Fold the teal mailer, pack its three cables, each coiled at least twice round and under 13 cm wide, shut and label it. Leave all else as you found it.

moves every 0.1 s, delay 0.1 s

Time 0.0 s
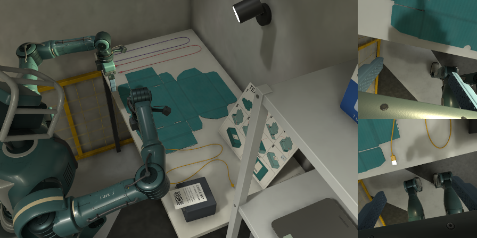C547 R471771478499600499540500408110e484726405 L424785572500600499539499408110e351741564

hold
R500498500 L500498500
R500494500e500494500 L500494500e500494500
R500488500e500488500 L500489500e500488500
R500483500e500483500 L500483500e500482500
R500479500e500480500 L500479500e500480500
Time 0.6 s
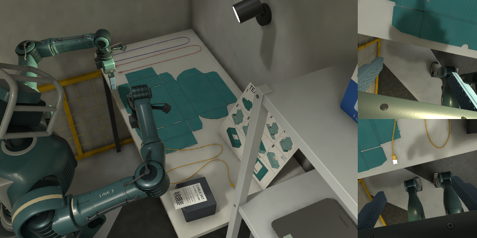C547 R471766478499600499540500408110e484721405 L424780572500600499539499408110e351736564

R500474500e499476500 L500474500e501478500
R500477500e499478500 L500476500e500480500
R500482500e500482500 L500481500e500482500
R500482500e500482500 L500482500e500482500
R500482500e500482500 L500482500e500482500
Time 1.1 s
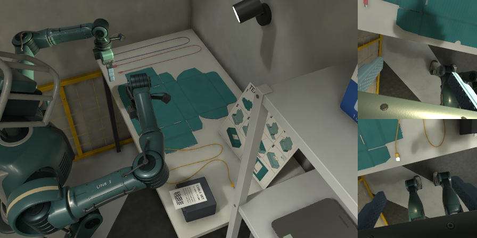C547 R471754478499600499540500408110e484710405 L424768572500600499539499408110e351725564

R500482500e500482500 L500482500e500482500
R500483500e500483500 L500483500e500482500
R500484500e501483500 L500484500e500483500
R500480500e500481500 L500481500e500481500
R500481500e500481500 L500482500e500481500
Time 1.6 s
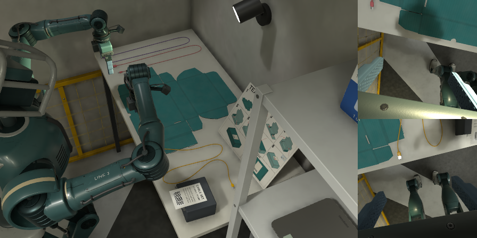C547 R471744478499600499540500408110e484700405 L424758572500600499539499408110e351715564

R500482500e500482500 L500481500e500482500
R500482500e500481500 L500481500e500481500
R500481500e500481500 L500481500e500481500
R500482500e500482500 L500482500e500481500
R500482500e500482500 L500482500e500482500
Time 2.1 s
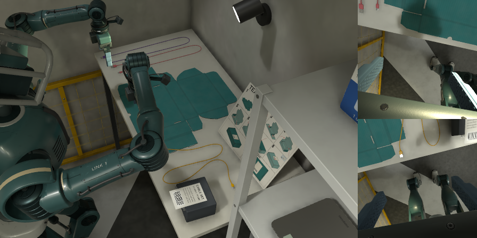C547 R471734478499600499540500408110e484690405 L424748572500600499539499408110e351705564

R500482500e500482500 L500482500e500482500
R500483500e500482500 L500483500e500482500
R500484500e501483500 L500484500e500483500
R500487500e501484500 L500487500e499482500
R500493500e501490500 L500494500e499488500
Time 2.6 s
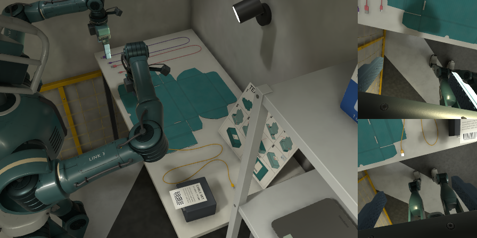C547 R471725478499600499540500408110e484680405 L424739572500600499539499408110e351695564

hold
hold
hold
hold
hold
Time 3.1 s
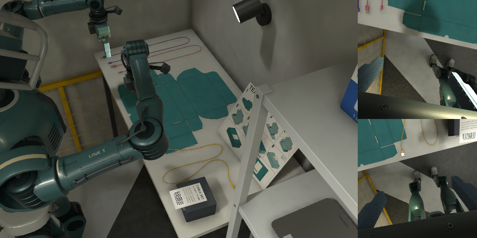C547 R471725478499600499540500408110e484679405 L424739572500600499539499408110e351694564

L501499500
L506501498501500500500
L514505494502500501500
L524509488503499502500
L533514482503499501500
L539519474503500501500
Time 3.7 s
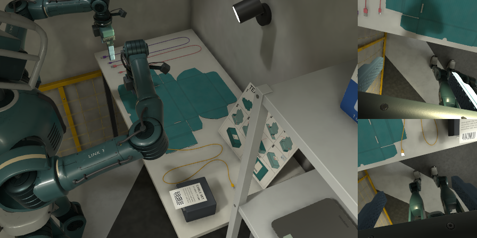C547 R471725478499600499540500408110e484679405 L432742568498600502540503408110e360693565

L543524466503500500500
L545529457503500500500
L544532450501500499500
L540534444e550515490
L534533442498501498500
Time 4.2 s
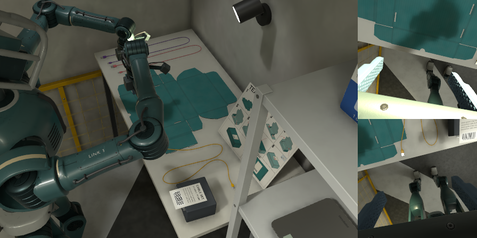C547 R471725478499600499540499408110e484679405 L455757547497600506540507409110e388696563

L527531442497501498500
L520526446496501498500
L514521455496501498500
L508514469
L504507483498500500500
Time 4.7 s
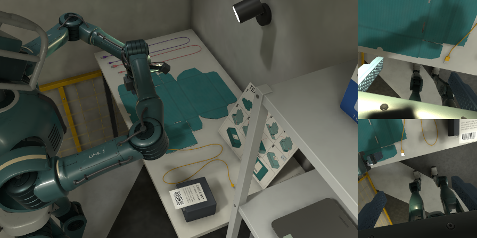C547 R471725478499600499540500408110e484680405 L467771519500600501539501408110e405704556

L501502494499500500500
hold
hold
L500500501
hold
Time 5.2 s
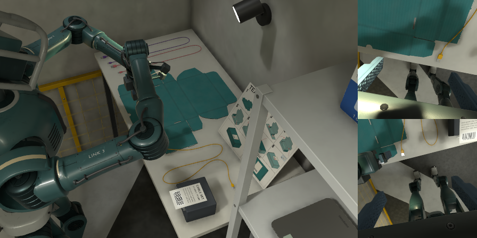C547 R471725478499600499540500408110e484680405 L467772516500600500539500408110e405704555

hold
B500501500
L500500500 B501505500
B502509500
B502513500
B502518501
B503522501
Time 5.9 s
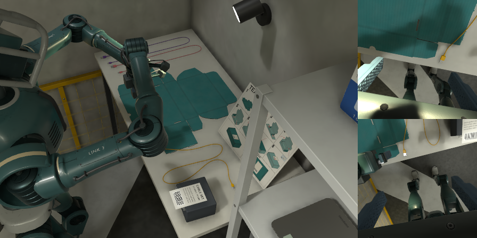C547 R470725482499600499540500408110e483680410 L466772521500600500539500408110e404704561

B504525501
B505527500
B505530500
B505533501
B505535501
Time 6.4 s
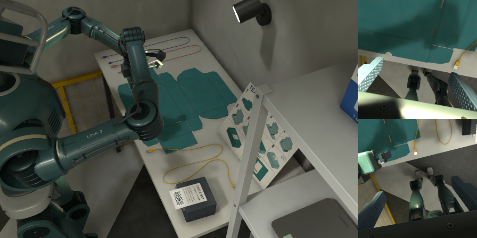C547 R466725497499600499540500408110e479680426 L463772535500600500539500408110e400704576

B506536501
B506537501
B506538501
B506538501
B506538501
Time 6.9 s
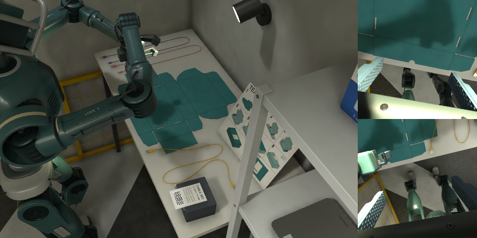C547 R461725517499600499540500408110e474680446 L457772555500600500540500408110e394704596

B506537501
B506535501
B505533501
B505530501
B504528501
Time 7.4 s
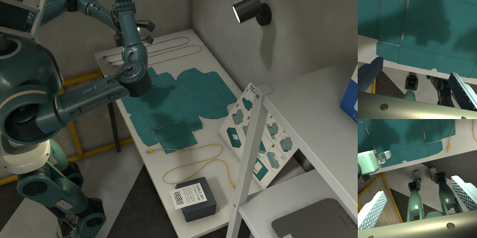C547 R456725536499600499540499409110e469680465 L452772575500600500540500408110e389704615

B504525500
B503521500
B503517500
B502513501
B502509501
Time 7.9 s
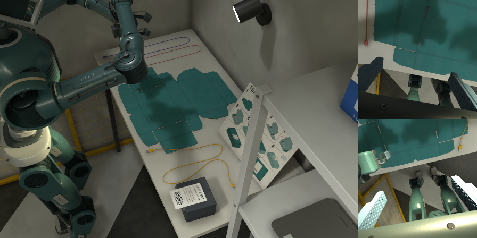C547 R452725548499600499541499409110e466680476 L449772587500600500540500408110e386704625

B501505500
hold
hold
hold
hold
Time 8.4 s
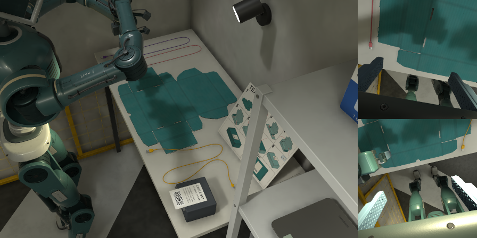C547 R452725550499600499541500409110e466680477 L448772588500600500540500409110e385704627

hold
hold
R498500501501501501500
R494501503502503504500
R489502505503504507500e501501498
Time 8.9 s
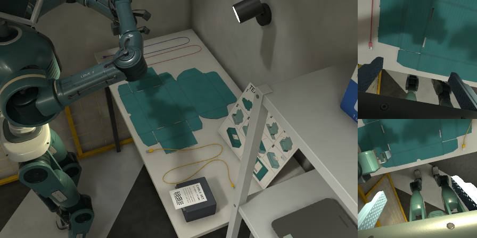C547 R451725550497600501539502408110e466680477 L448772588500600500540500409110e385704627

R484501508505506510500e501500497
R479500510506509513500e502503495
R475498512507512517500e502504496
R471495514507514520500e502503496
R468491516507516524500e503505494
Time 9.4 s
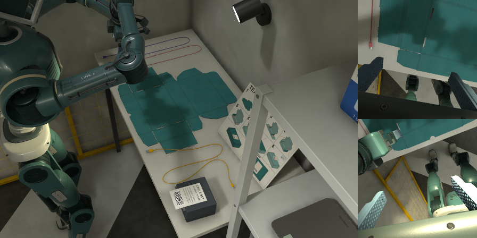C547 R439724556472595514518520404110e467681475 L448772588500600500540500408110e385704627

R467485518506519528500e503506494
R468479520505522531500e503507494
R470472522503525534500e504509491
R474465523501527538500e504509491
R481460524498528542500e504510489
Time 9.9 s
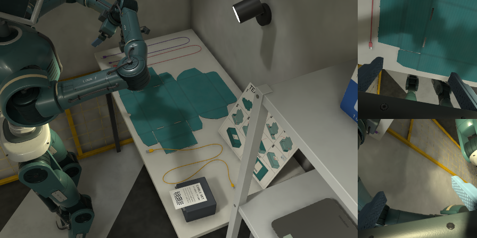C547 R422711567435564542461520410110e469685471 L448772588500600500540500409110e385704627

R492456525495529546500e503508491
R504453526493530549500e503508490
R517454525490530552500e504512488
R530458524488530555500e504513487
R543465522486530558500e503512487
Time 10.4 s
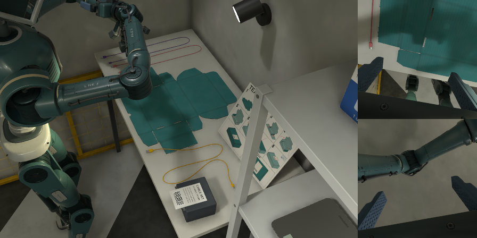C547 R427687581436509576431449448110e471690465 L448772588500600500540500409110e385704627

R554478519484529560500e502510489
R562492514483528562500
R567507508482528562500
R567522502482527562500
R563538495482527561500
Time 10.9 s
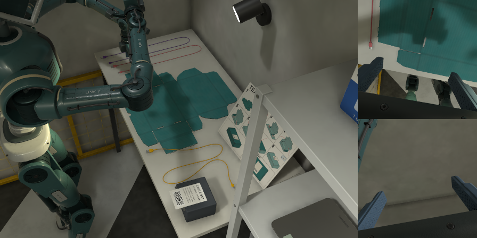C547 R460686588489494599514401496110e472694458 L448772588500600500540500409110e385704627

R556551487482528560500
R545560480481528558500
R534567472480528555500
R525572465480528551500
R520575458479530547500
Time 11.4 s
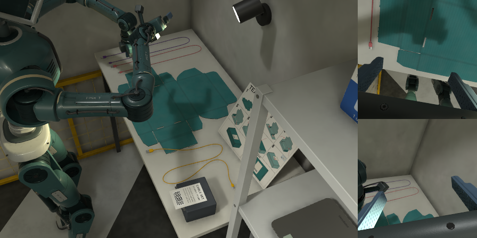C547 R482720575525541588593464490110e472700452 L448772588500600500540500409110e385704627

R517574451478531541500e499506489
R514571445477531535500e499503489
R507564442477531530500e499503490
R501555443478529526500e499505491
R496543446480527523500e499503492
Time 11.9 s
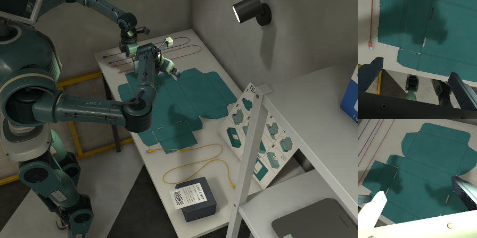C547 R488756546523586545580509441110e471703446 L448772588500600500540500408110e386704627

R492536449481524520500e499503492
R491528455482521516500e499502494
R490521460484518513500e499502495
R490515467487515510500e499502495
R491512473489512508500e500500498
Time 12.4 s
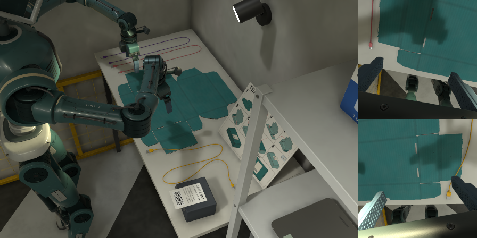C547 R483770522506599510549505413110e471705443 L448772588500600500540500409110e385704627

R493508480491508506500e500500499
R496504488495505504500
R498502494498503502500
hold
hold
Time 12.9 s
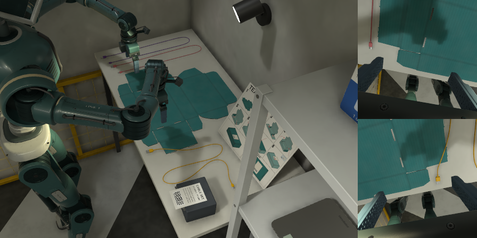C547 R481772515500600500540500408110e471705442 L448772588500600500540500409110e385704627

hold
R497511494500502500488 L506506509500500500485
R494523487500504500475 L511512517500500500471
R493529483500505500500 L513515520
R493529484500506500475 L514515520500500500468
R493528483500506500500 L514514520
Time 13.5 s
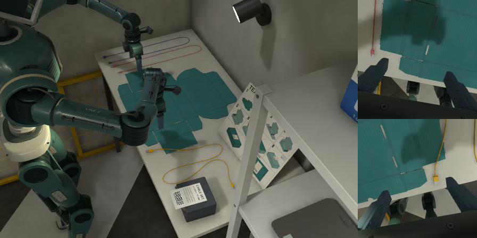C547 R478782510500600500535500406084e469710437 L453777595500600500541500409085e387707625

R493528483500505500481 L513514520500500500471
R494528484500505500500e496508491 L513514520
R493528484500506500484 L514515520500500499475
R493528484500506500500 L514514520
R493526485500505500500 L513514520501500500478
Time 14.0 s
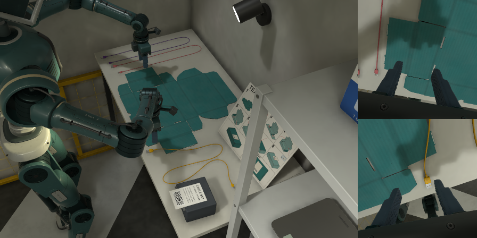C547 R474797501500600500524500403048e466716431 L460785606500600499541499409040e390711623

R497516490500503500500 L513514519
L513514520500500500480
R500500500 L514514520
L513514519
L508508511
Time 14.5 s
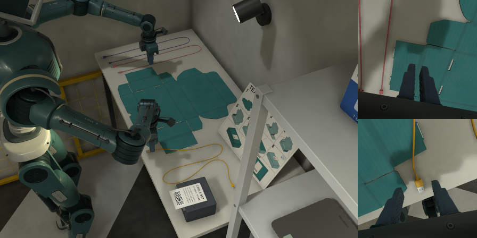C547 R473803498500600500521500402047e465718429 L467793617500600499541500409007e397717616

R500500500
hold
hold
R500507500500497500489 L500500501
R499513499500495500481
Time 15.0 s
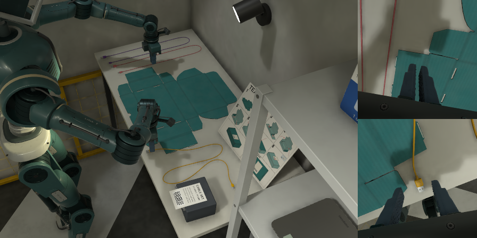C547 R473803498500600500521500402047e465718429 L469795619500600500540500409007e398717616

R499515499500495500500
R500514500500495500500
R499514500
R500513500
R500508499
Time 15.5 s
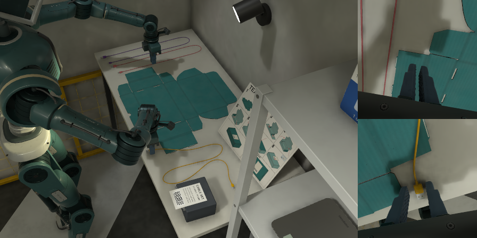C547 R473811497500600500529500404028e465722431 L469795619500600500541500409007e398717616

hold
R500504499500500500471
hold
hold
hold
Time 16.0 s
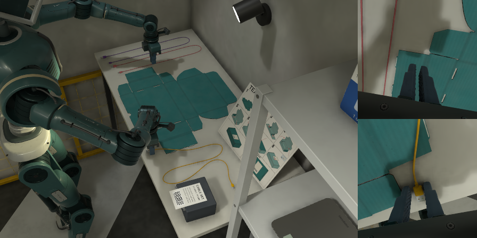C547 R473811497500600500529500404014e465722431 L468795619500600500541500409007e398717616

hold
hold
R500497498
R502483495
R506475488
R509481477500498500500e496483479
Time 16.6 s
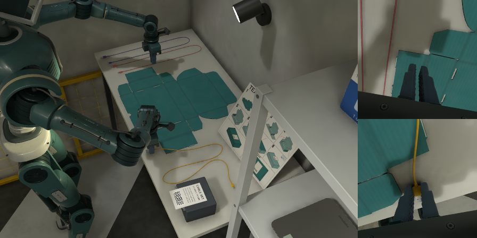C547 R473807496500600500529500404013e464719427 L469795619500600500540500409007e398717616

R512491468500497500500
R515497463500496500500
R514503465
R510511475500498500500
R506518485
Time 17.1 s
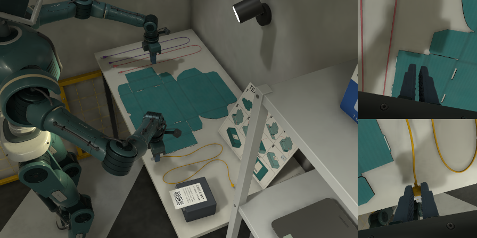C547 R480804479500600500534500406013e459715415 L469795619500600500541500409007e398717616

R503522492
R502518497
R501509499
R501503500500500499513
hold
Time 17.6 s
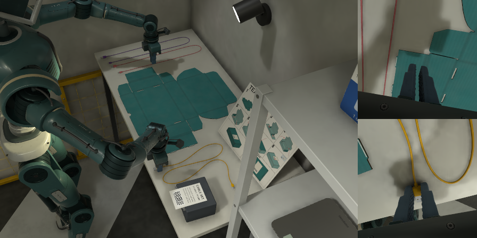C547 R481811475500600500534500406014e459717416 L468795619500600500541500409007e398717616

hold
R501503497
R502494498 L501501499
R502478498 L501504500
R508471510500499500497e504487501 L500506500
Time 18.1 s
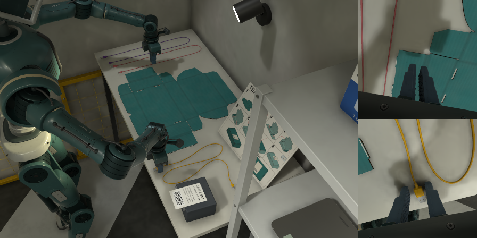C547 R482809476500600500534500406026e459715414 L469795619500600500541500409007e398717615

R518479523e513492519 L499506500
R527489534500498500494 L500507500500500500503
R531494538500498500500 L501508500500500500503
R532494539500498500496 L500507500500500500496
R532494539500498500500 L500506500
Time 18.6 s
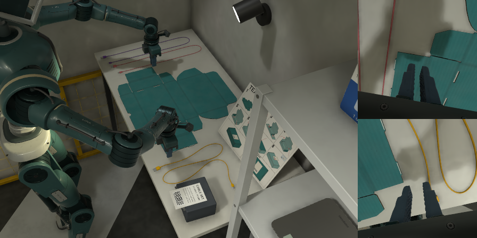C547 R494801491500600500537500407016e467715431 L469799619500600500541500409006e398719614

R532495539500498500496 L500506500
R532496539500498500500 L500507500
R531497537500498500497e504502550 L500507500500500500495
R529499534 L500507500
R522507525500499499492 L500506500
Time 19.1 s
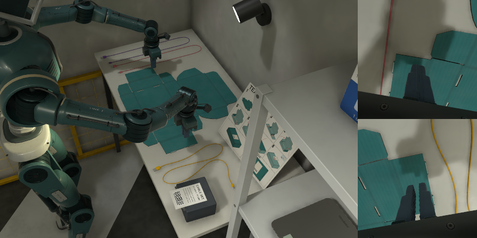C547 R511799512499600499541500409007e470718458 L469802619500600500541500409000e399721613

R511519513 L500506500
R504520503 L500505500
R501512500
R501503500
hold
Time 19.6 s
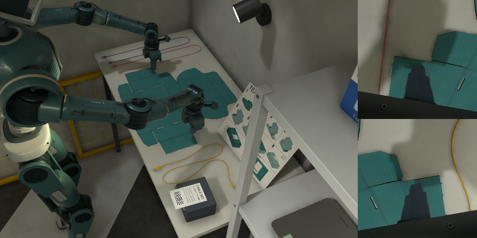C547 R515805517500600500541500409000e467722466 L469805619500600500541500409000e399723612

hold
hold
hold
R501500499
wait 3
R498505499 L499505499e502499499
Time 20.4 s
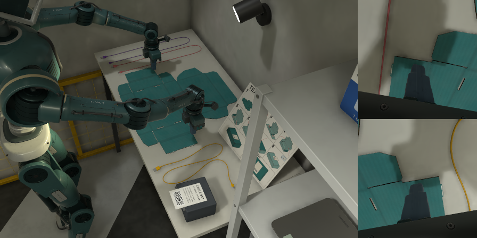C547 R515805517500600500541500409000e467722466 L469805619500600500541500409000e399722612

R497511498 L497510499
R496513498 L497513499
R496512499 L496513500
R496512498 L497513499
R497512498 L497512499
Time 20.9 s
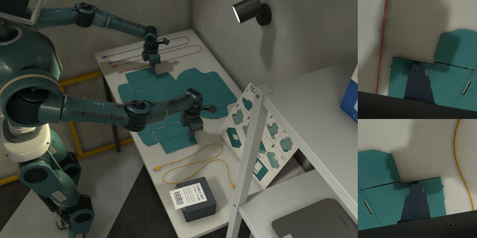C547 R514811516500600499541499409000e466725466 L467810619500600500541500409000e399725611

R498509498 L498510499
hold
hold
R495506496 L495507497
R492503494 L492504495
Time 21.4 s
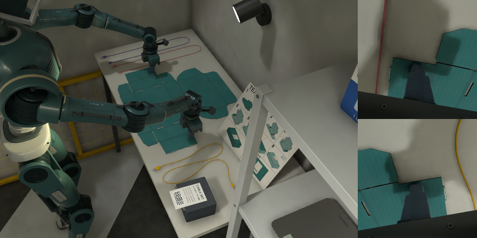C547 R513811516501600500541500409000e466725465 L467810619501600500541500409000e399725611

R488503491 L488504491
R486503489 L485504489
R486503489 L484504489
R486503489e502495482 L485504489
R486503489 L485504489
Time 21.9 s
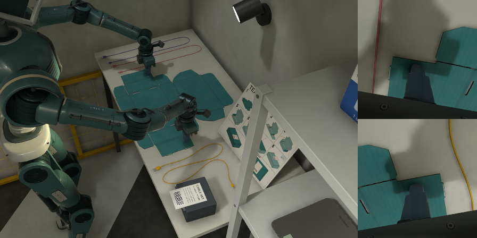C547 R507811511500600500541500409000e468724455 L461810614501600500541500409000e393723617

R486503489 L485504489
R486503489 L485504489
R487503490 L486505489e492496506
R491503493 L490505493
R495501497500500500500 L495503495500501501510
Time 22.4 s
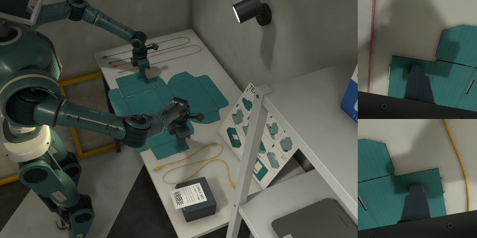C547 R501811506501600500541500409000e468722447 L455810610501600500541500409000e389722621

R488492500501500497500 L498496490
R477483503503500493500 L501488482499500501523
R466482505505500489500 L504487476
R458488505506500487500 L505494472500500500519
R455492506506500486500 L505499470
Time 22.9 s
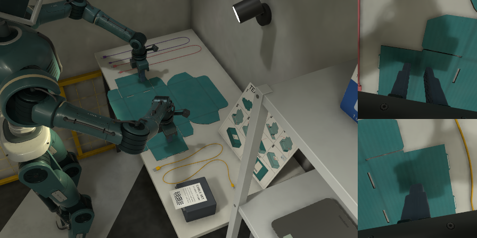C547 R487805507516599506541499409000e467718436 L456806600500600500540500409032e391720620

R454493506506500486500e496504490 L505499470500500500520
R454493506506500486500e497507496 L505499470
R455494506506500486500 L505499470500500500520
R455501506506500488500 L505500470
R455509506506500490500 L505500470500500499520
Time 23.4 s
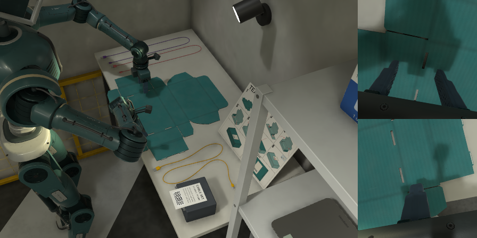C547 R461802510540590517541499409000e465725435 L458806583499600500540500409066e397722614

R456514505505501490500e490533519 L505499470e513500488
R456516505504501490500e488535523 L505499470500500500520e514499486
R456516505504500490500e484537524 L506499470
R459515504504500491500e481535523 L505499470500500500520
R475509502 L504499470
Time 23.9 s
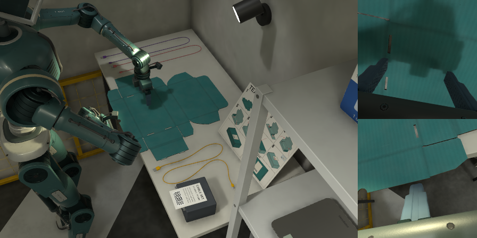C547 R438810512555580524541500409000e457744447 L461805567500600500540500409104e404723607

L504499472
R500501500 L504500483
L502500495
hold
hold
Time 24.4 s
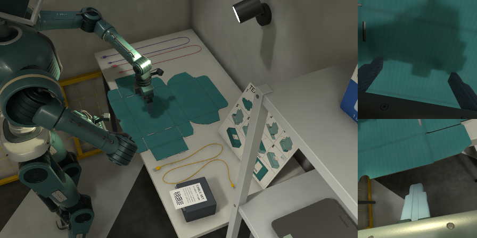C547 R435810512556579524540500409000e456746448 L463805560500600500540500409110e407724602

R504500500 L504500501499499500500
R508500500 L507500502499498500500
hold
R502500500
L500500500
